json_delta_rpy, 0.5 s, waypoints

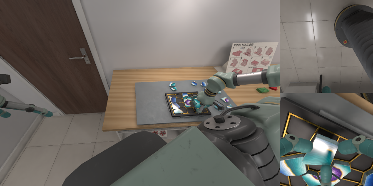R 205 -567 48, 0 0 -100, 51 86 0, 40, tips 0 -30 134, 24 13 132, -24 13 132. L 394 220 316, 0 0 -100, 0 -100 0, 142, tips 0 82 147, 71 -41 147, -71 -41 147. Base. Head -31 48. Camera 91 -42 611, 57 -34 -75, -51 -86 0

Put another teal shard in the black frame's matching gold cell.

{"right": {"position": {"x": -1.7, "y": -0.8, "z": -3.7}, "rotation": {"roll": -0.2, "pitch": -0.2, "yaw": -1.7}, "grip": 0.18, "thumb": {"thumb_x": 0.0, "thumb_y": 7.2, "thumb_z": -2.9}, "index": {"index_x": -6.0, "index_y": -5.0, "index_z": -3.1}, "middle": {"middle_x": 5.0, "middle_y": -5.9, "middle_z": -3.0}}, "left": {"position": {"x": 0.6, "y": 0.0, "z": -0.2}}, "base": {"forward": 0.0, "left": -0.1, "turn_left": 0.0}, "head": {"pan": 0.1, "tilt": 0.0}}
